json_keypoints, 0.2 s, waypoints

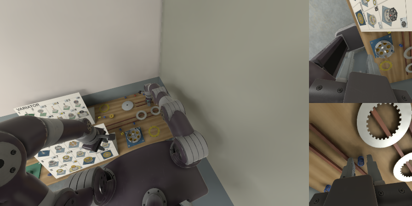R 594 -185 879, 0 1 -100, -87 49 0, 29. L 241 177 1159, -1 0 -100, 85 -53 -1, 29. Base. Camera 10 -25 1754, 54 -20 -82, -34 -94 0
{"right": {"points": [593.3, -185.8, 998.9, 615.1, -196.8, 878.8, 572.1, -172.4, 879.0]}, "left": {"points": [241.1, 176.7, 1278.6, 261.5, 164.2, 1158.5, 219.6, 190.1, 1158.8]}, "base": [0.0, 0.0, 0.000]}

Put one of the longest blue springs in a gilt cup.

{"right": {"points": [593.2, -185.7, 999.0, 615.1, -196.8, 878.9, 572.1, -172.4, 879.0]}, "left": {"points": [241.4, 176.7, 1278.6, 261.6, 164.2, 1158.4, 219.7, 190.1, 1158.8]}}
